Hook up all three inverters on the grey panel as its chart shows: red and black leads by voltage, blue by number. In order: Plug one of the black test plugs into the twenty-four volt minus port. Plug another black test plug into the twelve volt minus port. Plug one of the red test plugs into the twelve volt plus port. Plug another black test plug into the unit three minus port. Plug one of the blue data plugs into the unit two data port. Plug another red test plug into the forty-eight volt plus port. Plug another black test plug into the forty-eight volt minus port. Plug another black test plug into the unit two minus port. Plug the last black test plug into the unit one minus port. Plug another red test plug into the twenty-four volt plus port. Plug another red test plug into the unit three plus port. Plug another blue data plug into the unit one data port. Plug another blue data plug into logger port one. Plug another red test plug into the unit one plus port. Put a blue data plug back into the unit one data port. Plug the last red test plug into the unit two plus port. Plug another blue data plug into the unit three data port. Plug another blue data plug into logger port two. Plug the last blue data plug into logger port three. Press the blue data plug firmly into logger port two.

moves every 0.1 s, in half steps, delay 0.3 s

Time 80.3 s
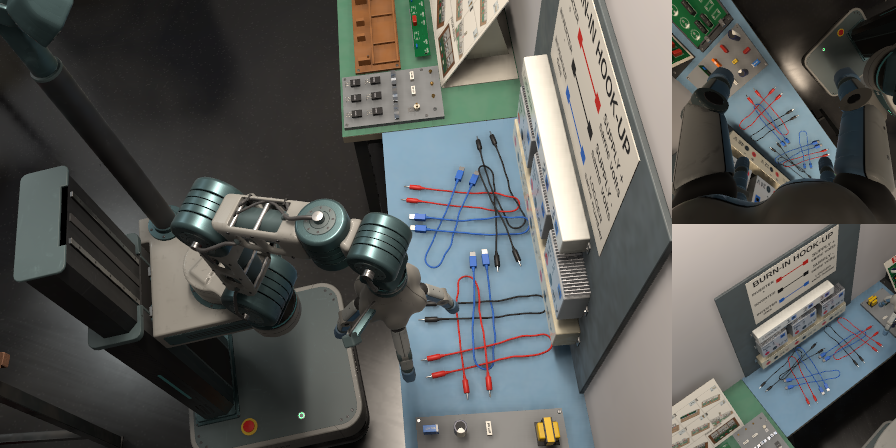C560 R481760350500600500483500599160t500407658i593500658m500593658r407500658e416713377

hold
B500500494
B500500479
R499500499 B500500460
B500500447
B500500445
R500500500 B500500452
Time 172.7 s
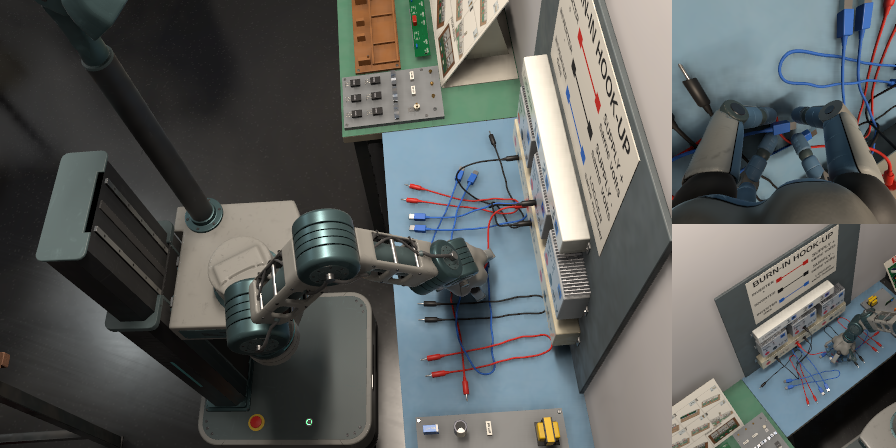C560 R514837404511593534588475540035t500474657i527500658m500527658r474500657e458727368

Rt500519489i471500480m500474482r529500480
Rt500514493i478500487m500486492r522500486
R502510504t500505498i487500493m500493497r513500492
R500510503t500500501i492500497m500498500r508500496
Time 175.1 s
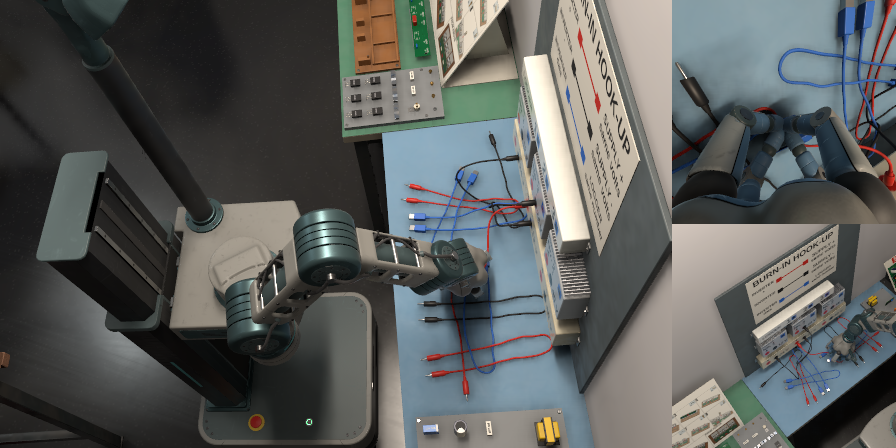C560 R515838404512593534588474540005t500487653i510500653m500512653r489500653e458727368

R496490510t500506497i488500493m500487492r512500493
R491488522t500507496i487500492m500485492r514500492
R487490529t500494504i507500505m500506504r493500505
R487500535t500497504i505500505m500504504r496500505
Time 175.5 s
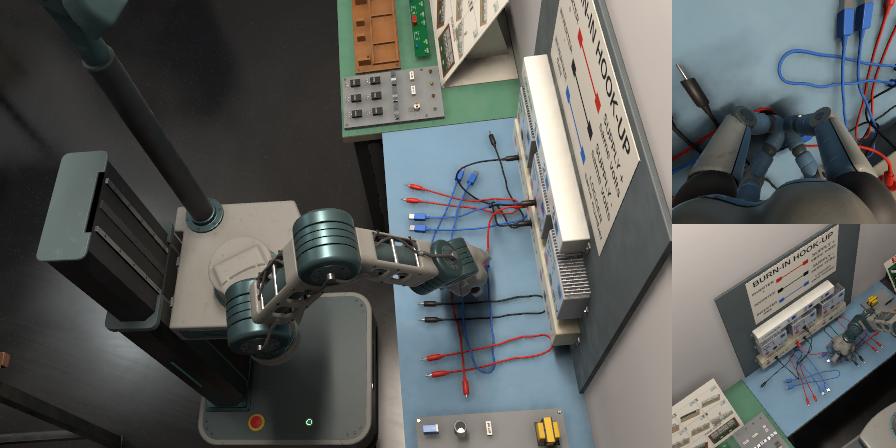C560 R514837405512593534588474540004t500488653i509500653m500511653r491500653e458727368

R491504524i503500504m500502503r497500504
Rt500502502i499500502m500498502r500500503
Rt500504500i496500500m500496500r500500502
Rt500505500i495500500m500495500r501500502
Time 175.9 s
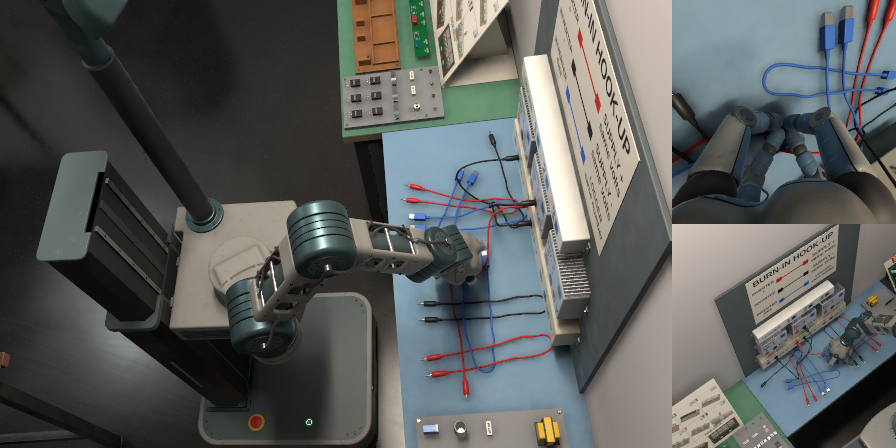C560 R512836410512593534588474540011t500485657i513500656m500515656r489500655e457725371

R500500500t500506500i495500500m500494500r502500502
Rt500506499i495500500m500494499r502500501
Rt500507499i495500500m500492499r503500501
Rt500516491i479500488m500478487r518500489
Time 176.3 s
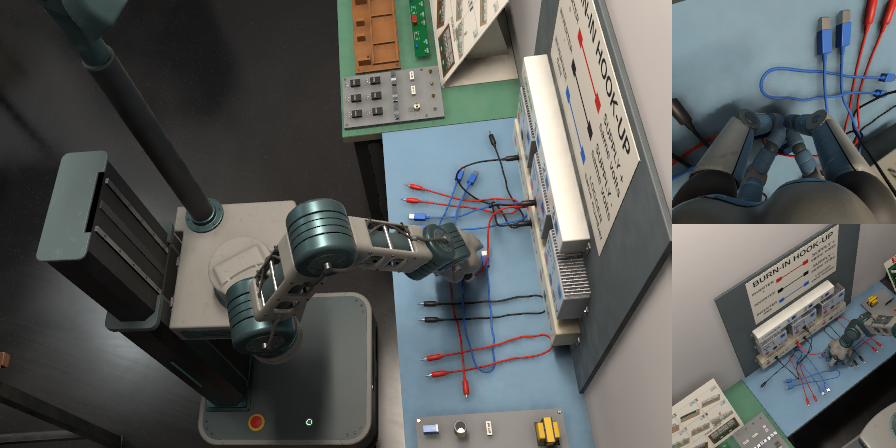C560 R512836411512593534588474540007t500487659i511500658m500513659r491500657e456725371

Rt500527483i464500473m500463473r533500475
Rt500521487i472500481m500470480r526500482
Rt500514492i482500489m500480488r516500490
Rt500507496i492500495m500490494r507500496
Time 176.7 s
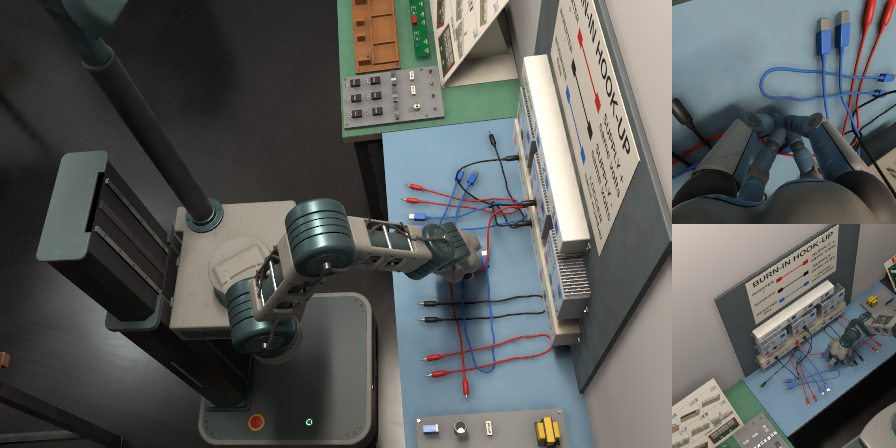C560 R511836411512593534588474540003t500489659i508500658m500511659r493500658e456725371

R501494499t500505497i494500496m500493496r504500497
R501482499
R506474497t500503497i496500497m500495496r502500498
R514478494500502500500t500495499i505500499m500504498r493500500
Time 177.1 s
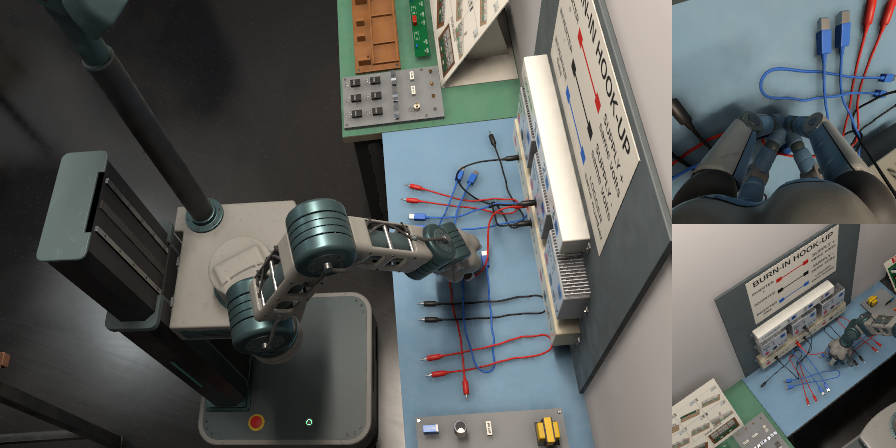C560 R512836411512593534588474540005t500488659i509500658m500512659r492500658e456725371

R528480487t500485499i516500499m500514498r483500500
R541476478500504500500t500483499i519500499m500516499r480500500
R544474475t500488500i515500500
R534480480t500495500i507500500r492500500
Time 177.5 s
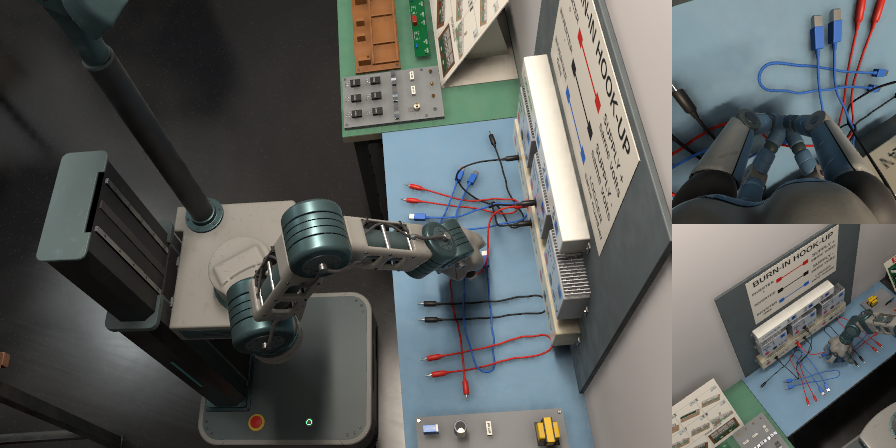C560 R515831409512593534588474539015t500483658i514500657m500516658r486500657e455724370

R522488488500502500500m500502500
R510494495
R503498500t500501500r501500500
Rm500499500
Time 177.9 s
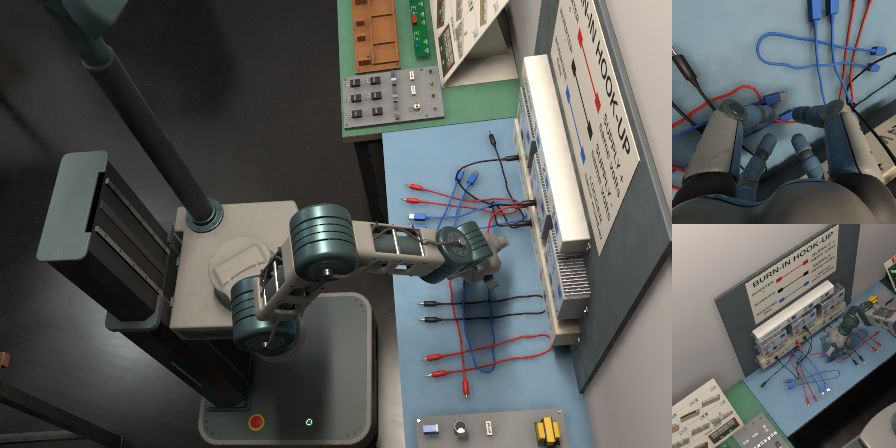C560 R521827406512593534589474538039t500471658i528500657m500529658r471500657e457724369

hold
hold
Rt500501500m500499500
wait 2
R484518499499490501500i499500500r501500500
R469536496499480501500
R463548496500476500500
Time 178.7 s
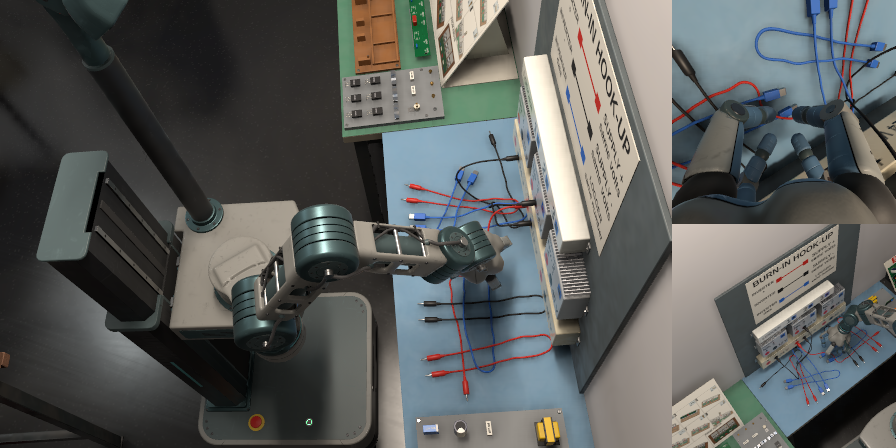C560 R522826405513593534589474537036t500473658i528500657m500528657r472500657e458725369

R466546496500480500500
R479538497500488500500
R493526499
R500514500
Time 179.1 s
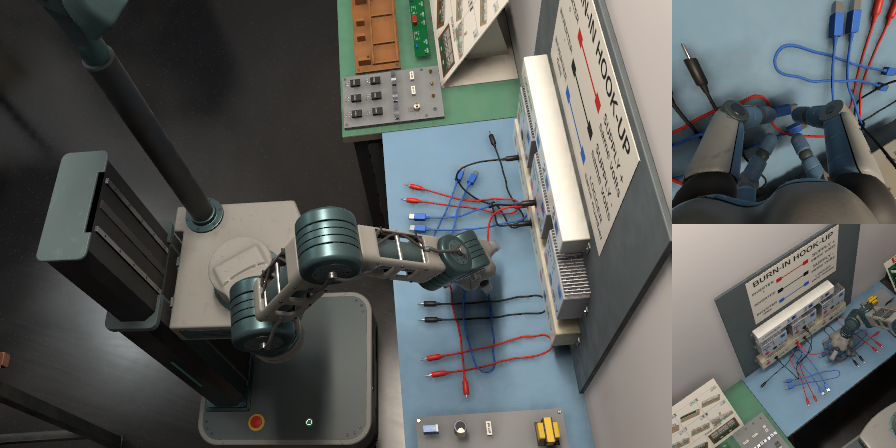C560 R515835405507593535583475550036t500473658i527500657m500528657r473500657e460727368

hold
Rr499500501
hold
Rt500498501
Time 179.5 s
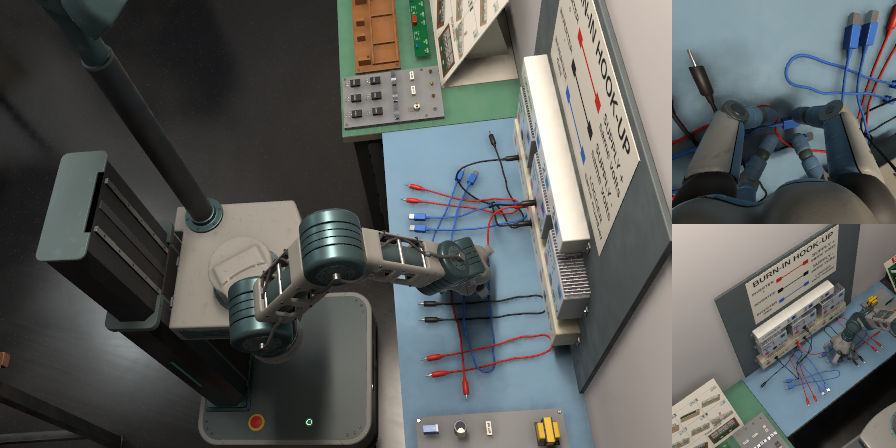C560 R514837404507594535582475552034t500474657i527500657m500528657r474500657e461728368

Rt500497501r497500501
R500510500
hold
Rt500496502r496500502
R501508501
R502502504
R503494511t500495502r495500502
R504494522
R504498528r498500500
R504506522r502500499
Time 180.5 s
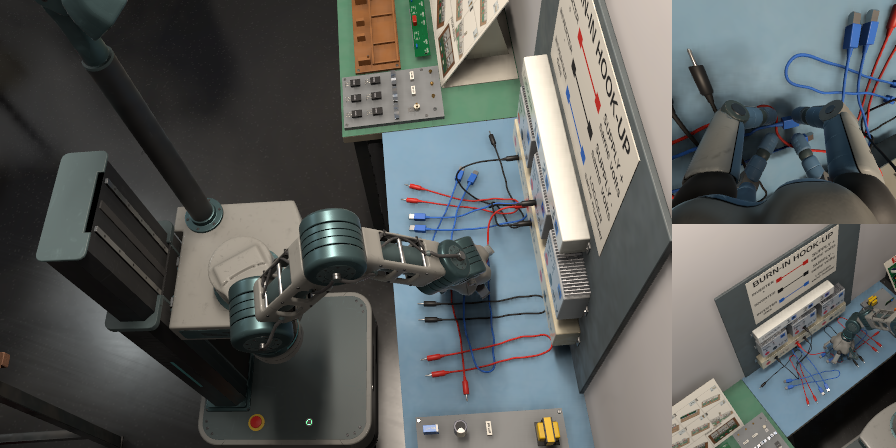C560 R515837405507594535582475551035t500473658i527500657m500528657r473500658e460727369

R503512514t500501499
R500514508
R502516507t500502500
Rt500512496i484500493m500483493r517500493
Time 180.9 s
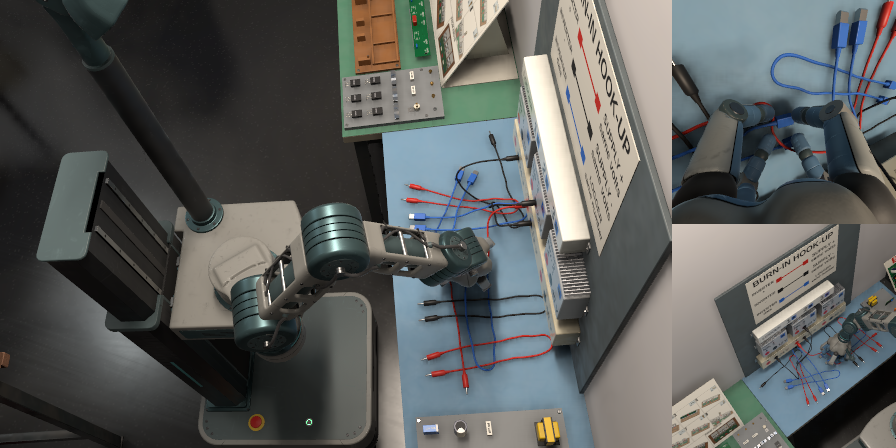C560 R515837409507594535582475551038t500470658i527500657m500528657r470500658e462728371

Rt500523489i468500482m500467481r533500482
R502512504t500529483i458500470m500458470r543500470
Rt500520489i471500480m500473481r530500480
Rt500506497i484500491m500486492r516500490
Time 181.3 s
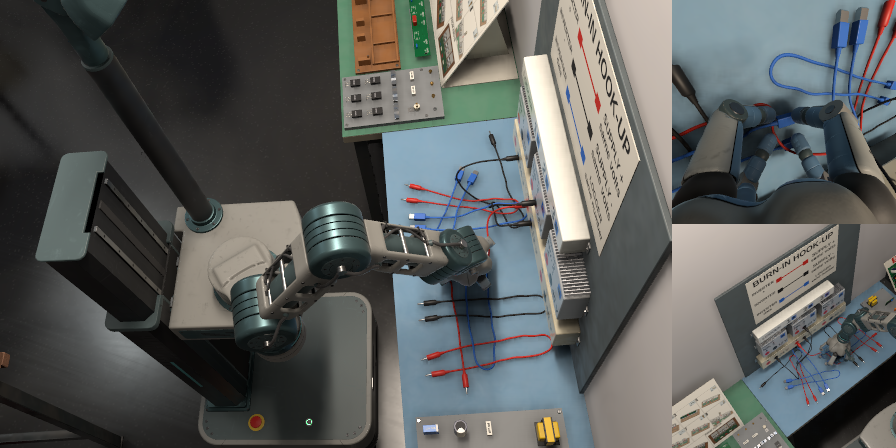C560 R515838409506594534582476552032t500474657i525500656m500525657r474500656e462728371

R500506500t500512494i477500485m500479486r524500484
Rt500512493i476500484m500478484r525500482
R500508500t500513492i475500482m500477483r525500481
R500510500i475500481m500476482r526500480
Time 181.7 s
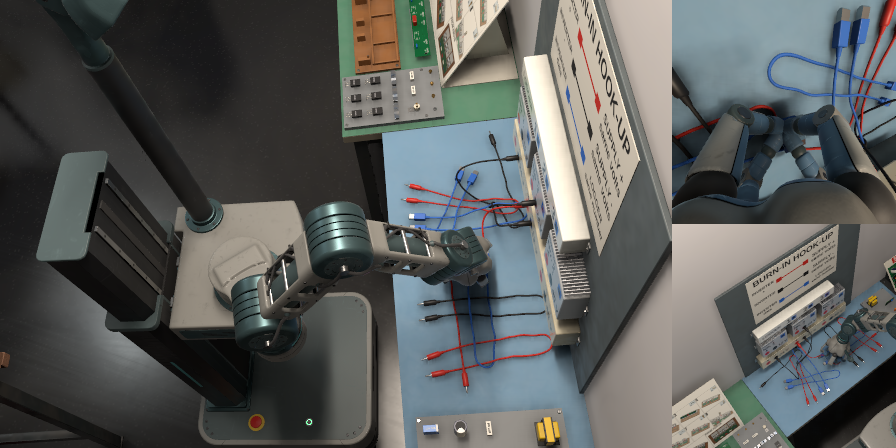C560 R516838410507593535582475552001t500489650i510500649m500509649r489500650e463728371

Rt500514491i474500480m500475481r527500479
hold
R500506500
R500504500
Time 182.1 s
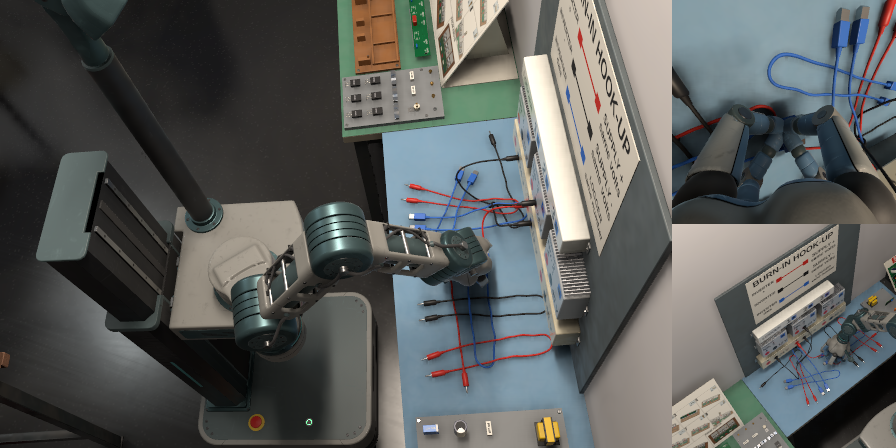C560 R516838410507593535582475551000t500489650i509500650m500508649r489500651e463728371

R500500500
R500492500
R500478500
R500466500t500511494i477500485m500479486r523500484
R500464500t500510495i479500486m500480487r521500485
R500470500t500491508i509500508m500509508r492500507
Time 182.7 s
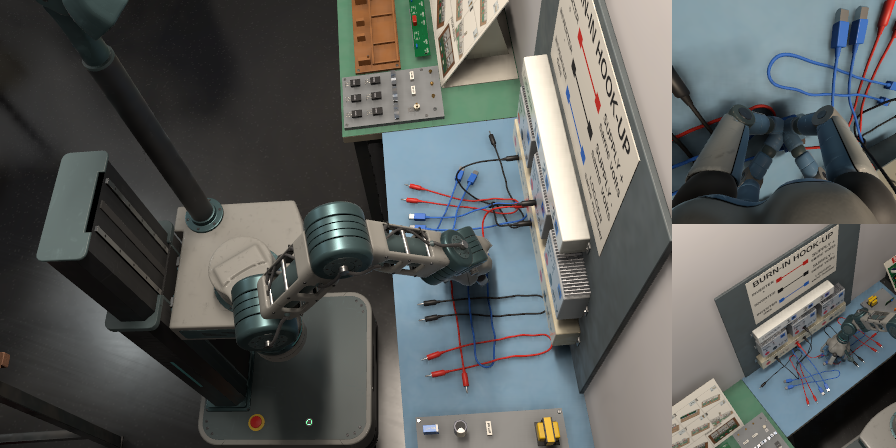C560 R516838410507593535582475551000t500490650i509500650m500508649r490500651e462728371

Rt500492507i508500507r493500506
Rt500495505i506500505m500507506r495500505
Rt500502501i499500502m500500502r500500502
R500500500t500504500i496500501m500497501r503500501
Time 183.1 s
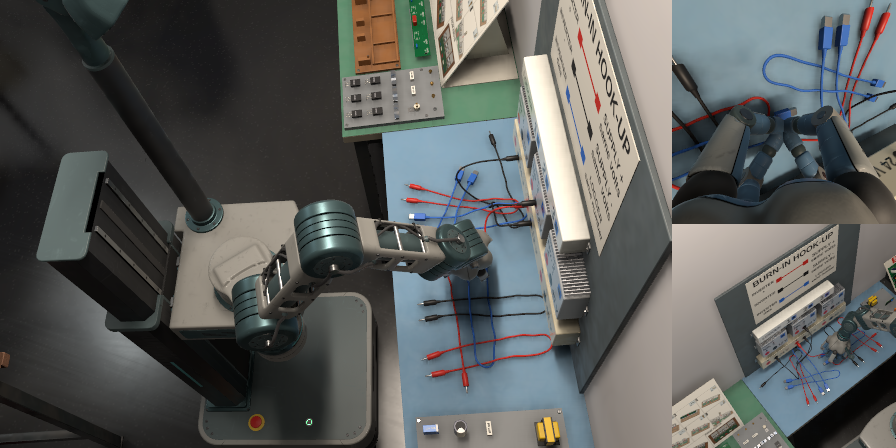C560 R515831410507593535582475551001t500489652i511500652m500509651r489500652e459725371

Rt500504500m500496500r504500500
Rt500504500i495500500m500496500r505500500
Rt500504500i494500500m500495500r505500500
Rt500505500m500495500r505500500
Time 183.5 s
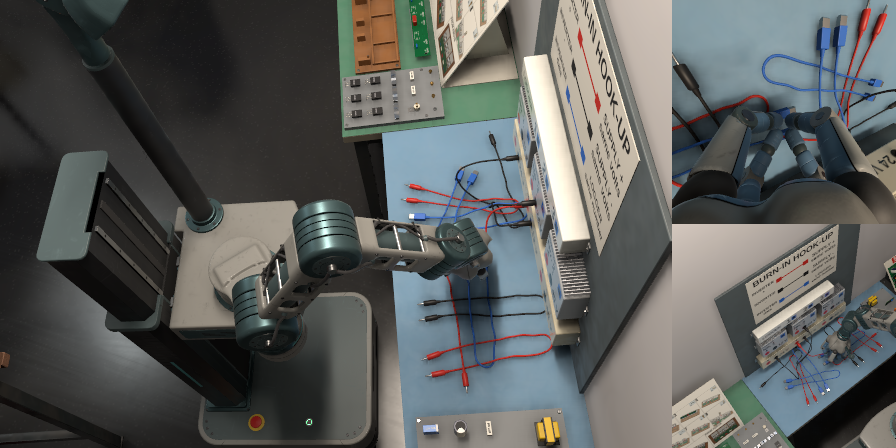C560 R515831410507593535582475551008t500486657i514500658m500514657r486500657e458725371

R503498500t500490500i510500499m500510500r490500500
R508494500500498500500t500484499i516500498m500516499r484500499
R516490501500496500500
R524484500500496500500
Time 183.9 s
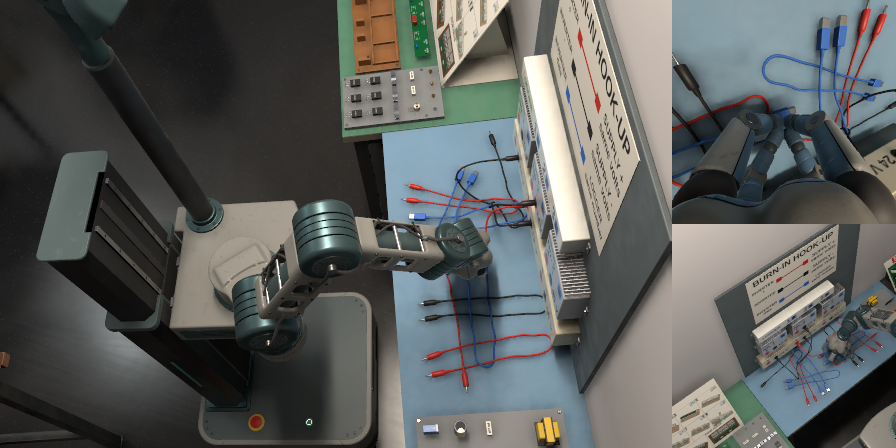C560 R515831410507593535582475551004t500488658i512500659m500512659r488500659e459725371

R530482500500494500500i504500500
R524484497r499500500
R516490501500496500500
hold
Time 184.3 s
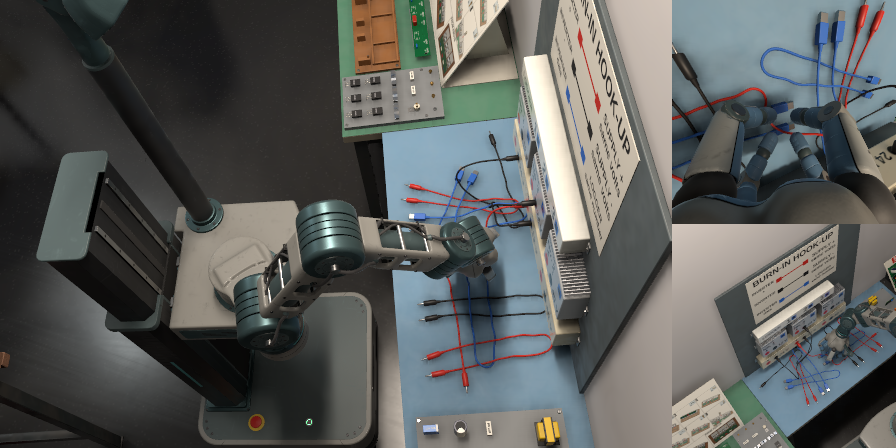C560 R519828410506593535581475553035t500473657i527500657m500527658r473500658e461726371

hold
hold
hold
hold
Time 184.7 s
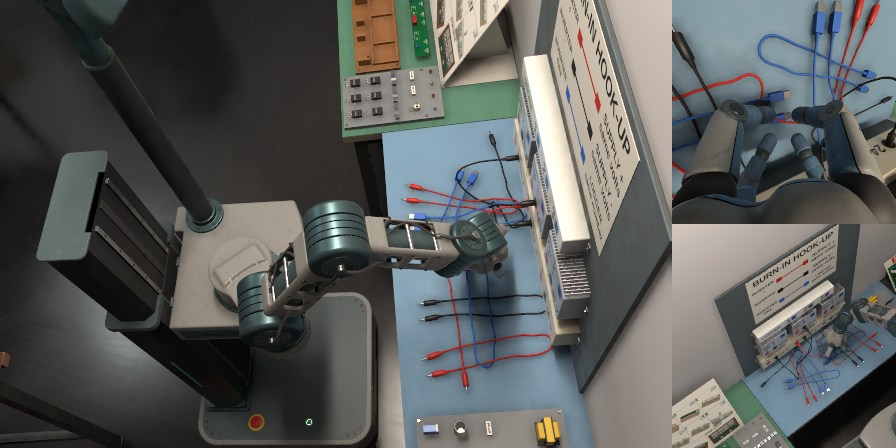C560 R522826410505593535579475555036t500472657i527500657m500528658r473500658e462726371

R489514509500494500500
R477532519500488500500
R471546525500486500500
R473550524501486499500
R482544514
R493534505
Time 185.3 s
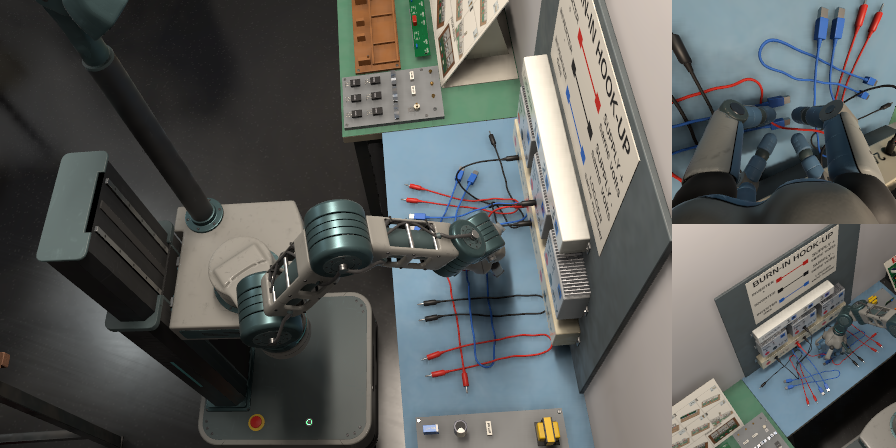C560 R520829412503593535577475559036t500472657i527500657m500528658r473500658e463727372

R500518500
Rt500502501i497500500m500497500r501500501
Rt500508497i485500493m500484493r514500494
Rt500518491i469500483m500468482r529500484
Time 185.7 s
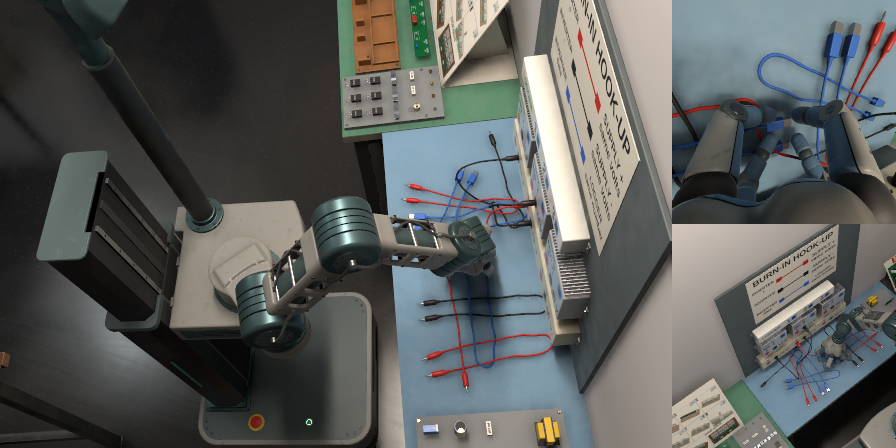C560 R516838415502593536573474563034t500474656i527500657m500528658r475500657e466729374

Rt500520489i467500480m500466479r532500480
Rt500512494i485500492m500485491r521500488
Rt500508497i493500497m500496499r516500492
Rt500516492i483500489m500486491r527500483
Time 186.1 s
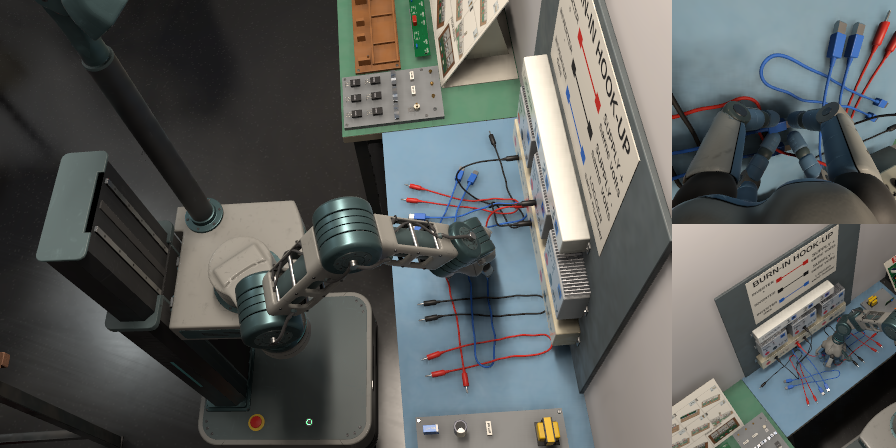C560 R516839415502593536573474563010t500480654i511500650m500509650r481500654e466730374

Rt500523487i473500480m500476482r536500474
R499506501t500524485i472500478m500475480r537500472
R500508500
Rt500524486
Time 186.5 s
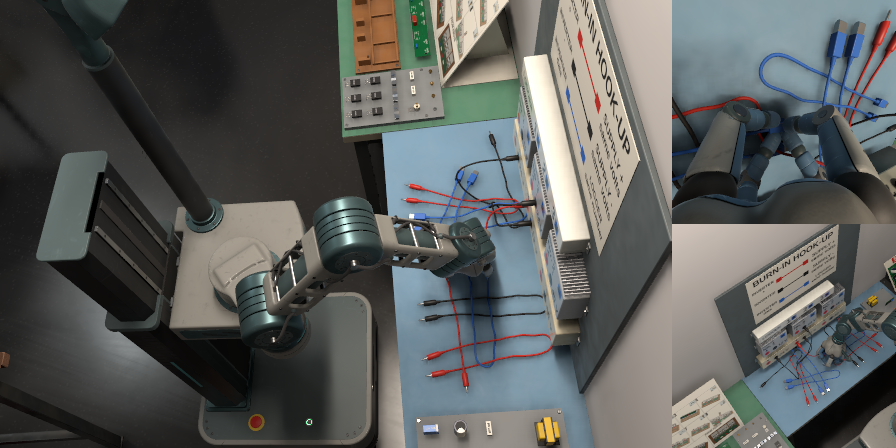C560 R516839415502593536573474563009t500480654i511500651m500508649r481500654e466730374

hold
R500506500
R499502501
R499498501
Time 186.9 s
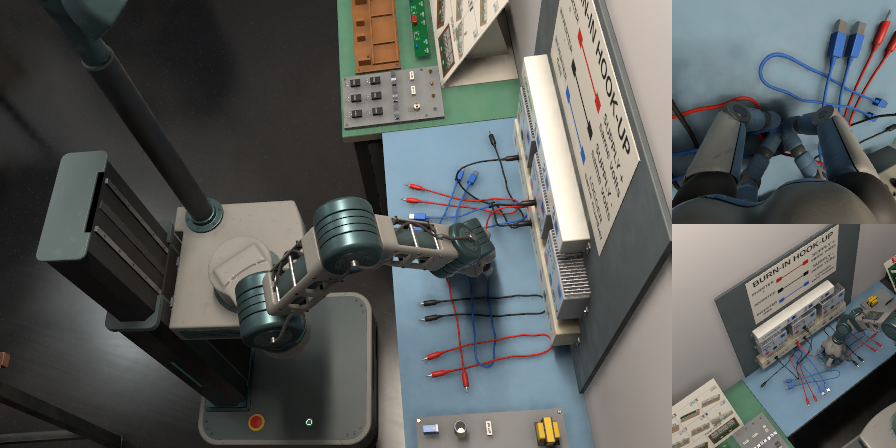C560 R516839415502593536573474563006t500480654i511500651m500506648r482500654e466730374

R499494501m500479484
R500482500t500522487i474500480m500485489r534500475
R500470500t500516491i482500487m500506506r528500482
R500464500t500514493i486500491m500512511r525500486
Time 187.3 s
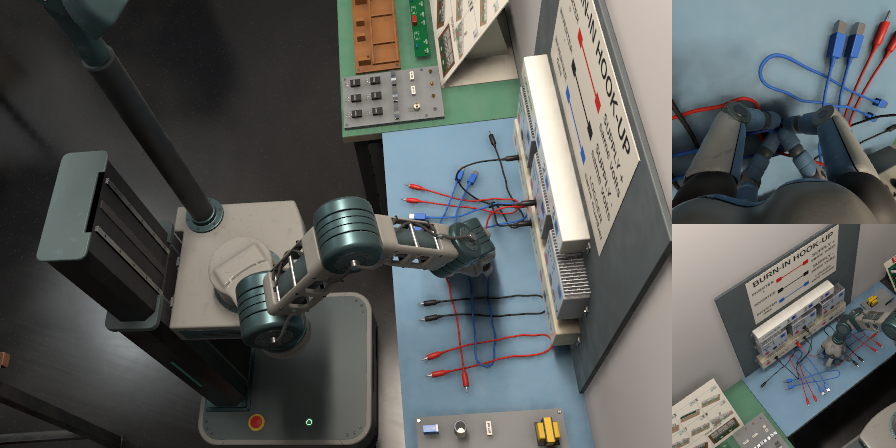C560 R516838415502593536573474563000t500481654i510500651m500491637r482500654e466729374

R501466499t500515492i484500489m500509508r527500483
R501476499m500506506
hold
hold
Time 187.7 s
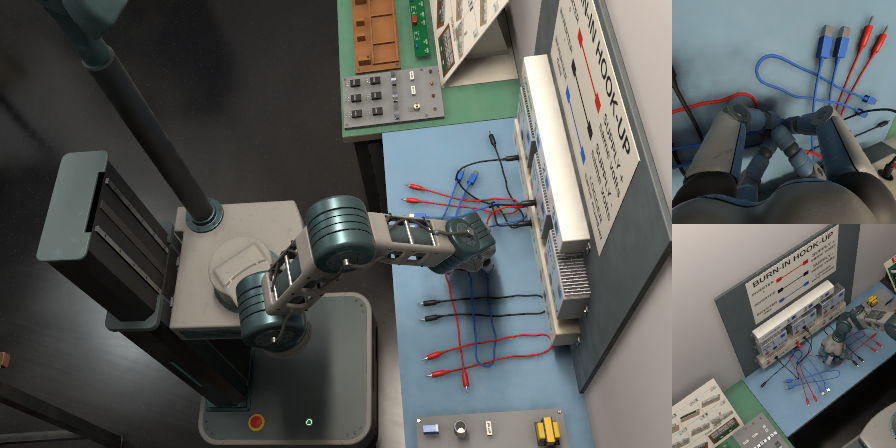C560 R516832415502593536573474563000t500480654i510500651m500492639r481500655e463727373

hold
R495488490499508499500
R492472476496518499500
R487448455494534495500
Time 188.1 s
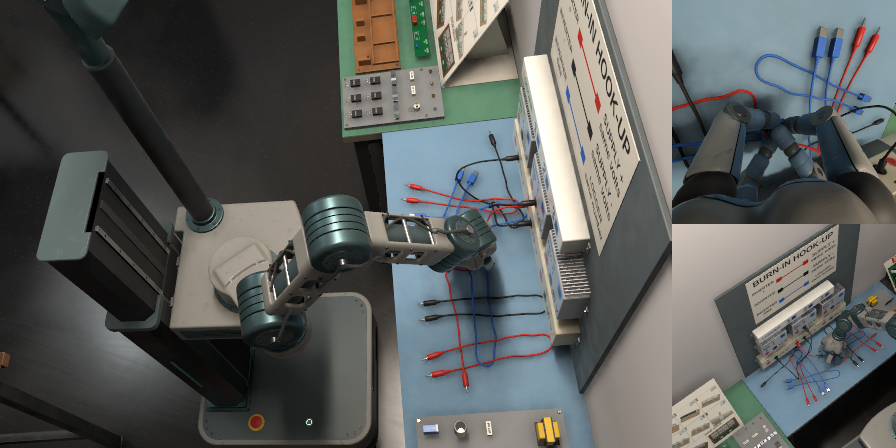C560 R516830415502593536573474563000t500480654i510500651m500492639r481500655e462726373

R482432440494548492500t500517491i482500487m500504504r530500481
R477418427494558489500t500520489i478500484m500501501r533500477
R478412420498562487500t500522487i475500480m500498499r537500473
R486410420502564486500t500524486i473500479m500496498r538500471
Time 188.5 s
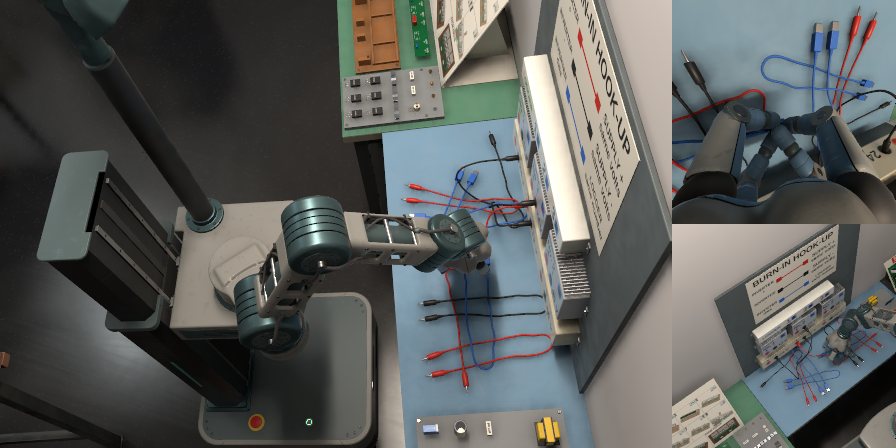C560 R515823408511594532583474550000t500480654i510500651m500492639r481500655e455722371

R498414419504566484500m500497498
R522420425509566481500
R546428428512568478500
R566434430517568475500
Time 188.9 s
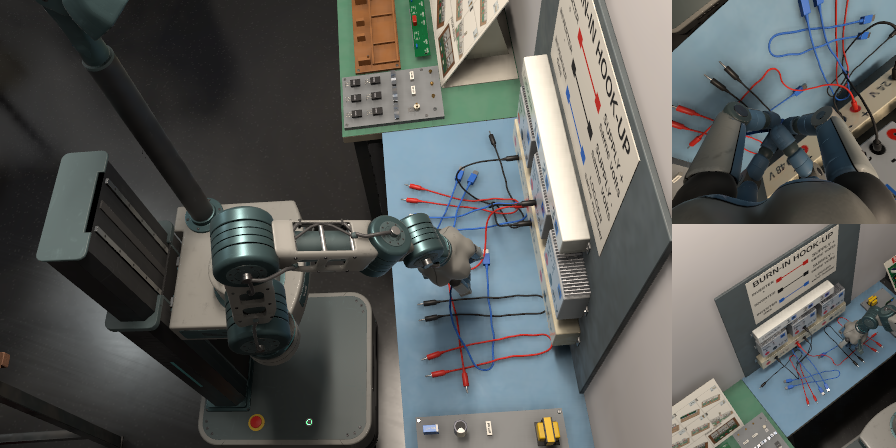C560 R512802390535591521593463503000t500481654i510500652m500490638r481500655e425713363

R575438436520566472500
R577448443523558472500
R573462456521548474500
R567480471516536479500
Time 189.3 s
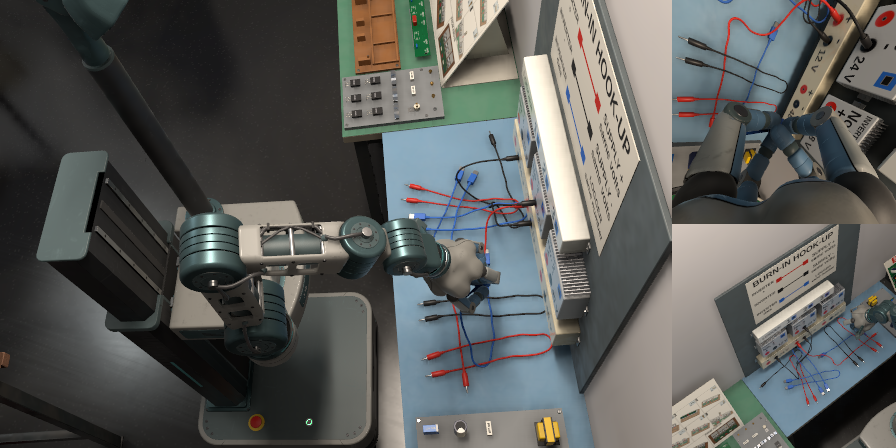C560 R524788375557581508575451456000t500481654i509500652m500490638r481500655e418713362

R557494487511524485500e538504500
R542504498507512490500
R525506499503506494500
R513504501
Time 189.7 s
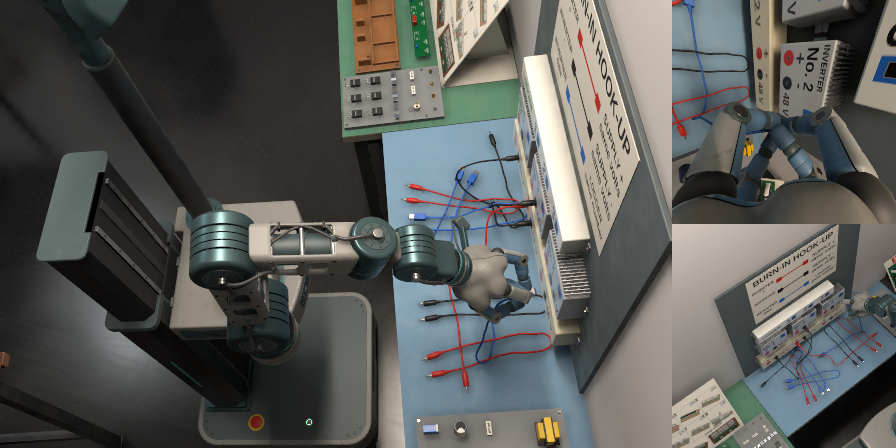C560 R538782368570572500552449431000t500481654i509500652m500490638r481500655e424713363

R506500503501500499500t499519489i480500484m500503502r533500477
Rt499515492i485500489m500508506r527500483
R500500500t499515492r528500482
Rt499515492
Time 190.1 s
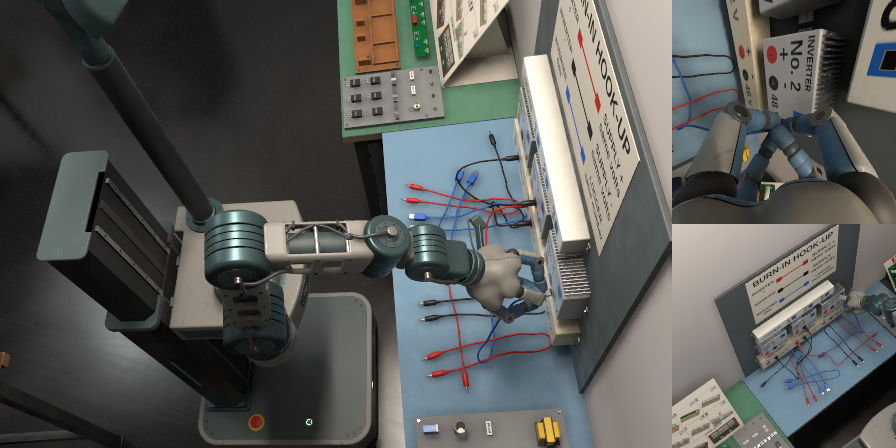C560 R542783368571570499549449429000t500481654i509500652m500490638r481500655e427714363

hold
hold
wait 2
R507496498495500512500
R514492499491500524500
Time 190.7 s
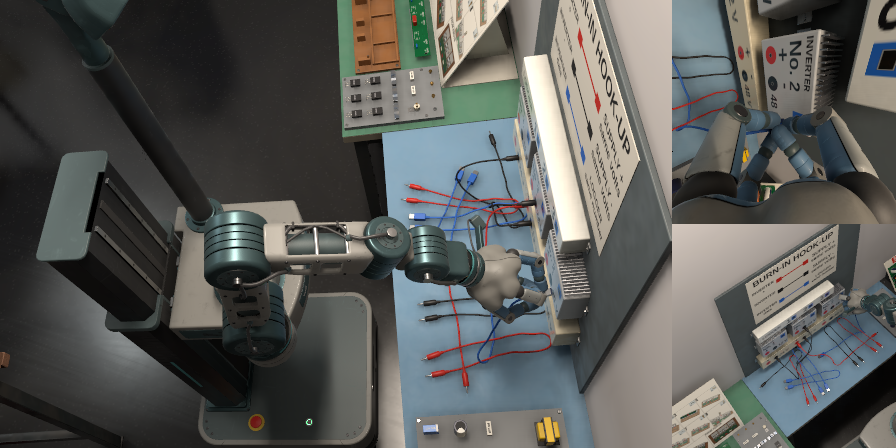C560 R542783368572570500549449429000t500480654i510500652m500492639r481500655e427714363

R517492502494500527500t499517491i483500487m500504504r530500480
R516494501498502523500t499520489i479500483m500501501r534500476
R511496499499502513500t499519489i480500484m500502502r533500477
R511498499t499515492i485500489m500506506r528500482
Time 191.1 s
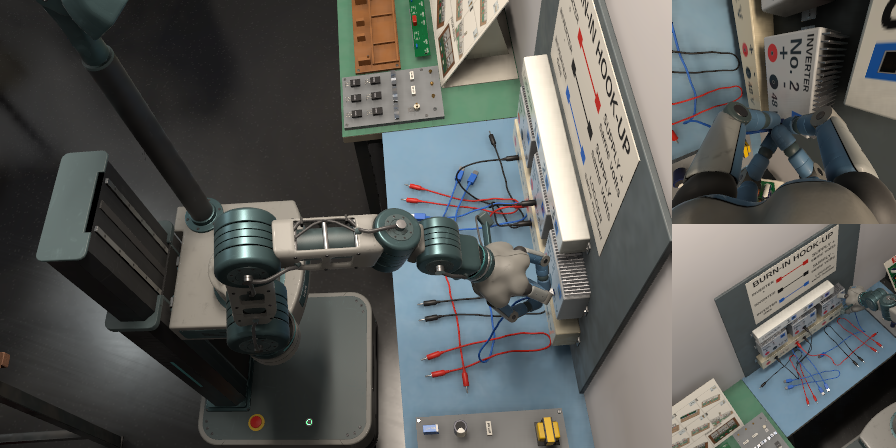C560 R544782367562578497555454431000t500480654i510500652m500492639r481500655e433714364

R507496501501500501500t499515492
R504494498504500501500t499515492
R506492497511500499500
R504490496515500498500t499518490i481500485m500503502r532500478
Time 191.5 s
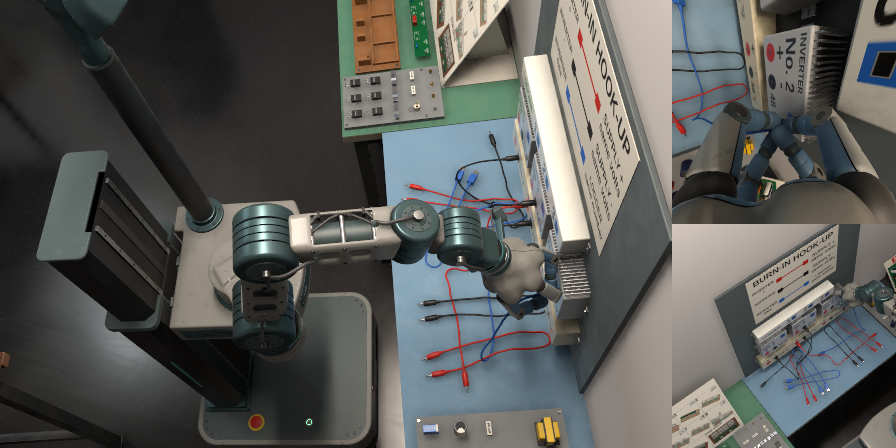C560 R546782367557582497558457431000t500480654i510500652m500492639r481500655e437715365

R504492498504500496500t499521488i477500482m500499500r536500474
R503496503487500491500t499524486i474500478m500497498r538500471
R503498508478500488500t499524485i479500482m500501502
R502496507478500485500t499524485m500503504
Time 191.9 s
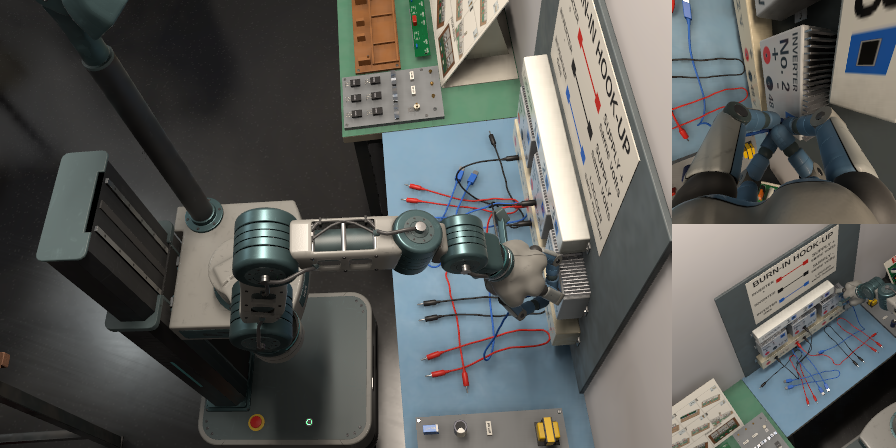C560 R546781367557582502557462428000t500480654i505500649m500489636r482500654e438715364

R503496503494498483500t499524486i483500485m500504506
R504498498509498481500
R504498498513498480500
R506498500506500481500
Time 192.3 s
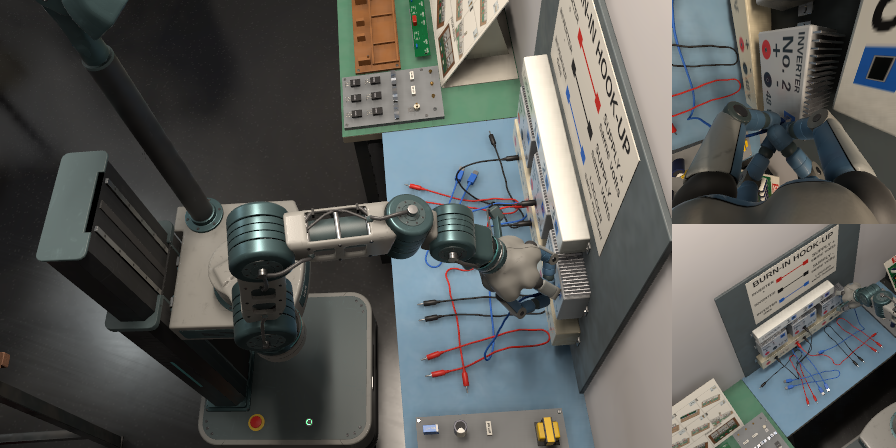C560 R546781367564576493554449433000t500481654i502500647m500486633r482500655e434714366

R506496503501500487500
hold
hold
R506496500508500497500
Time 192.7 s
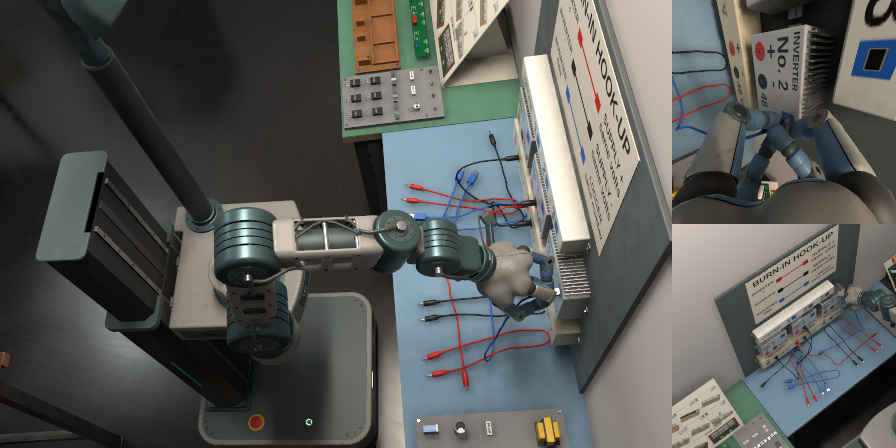C560 R546781367572570498549447430000t500480654i502500647m500486634r482500654e431714364

R504496498517500496500
R503496497521500498500
R504496496521500498500
R504496496521500498500
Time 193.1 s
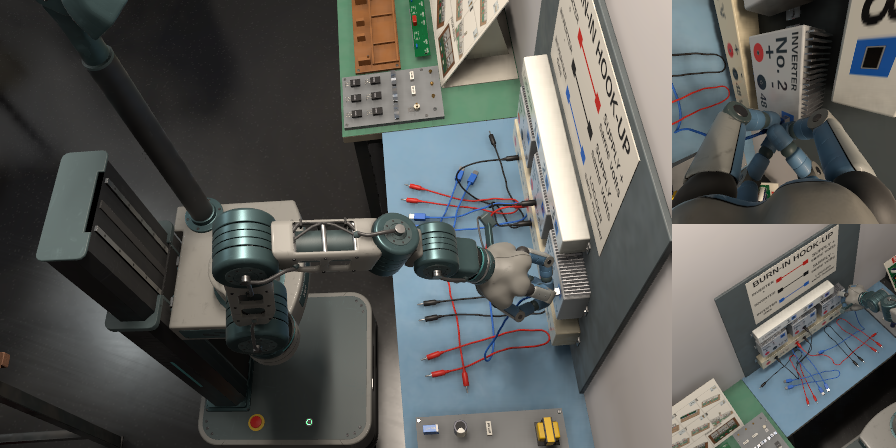C560 R546781367572569501548451428000t500480654i502500647m500486634r482500654e430714363

R506496497518500498500
R504496501500498497500t499525485r535499473
R505494507479498497500
R505494510469500496500t499526484r534499473
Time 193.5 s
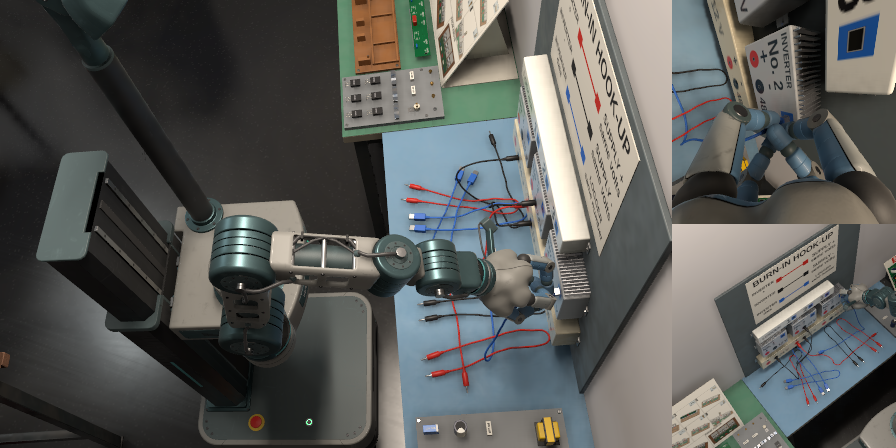C560 R546781366572569511548462421000t500479655i501500647m500485633r484500654e430714360

R505496510467500497500
R503496508467500497500t499525484r535499473
R503496508469500496500t499525484r536499472
R505498507473500497500t499524485r537499471
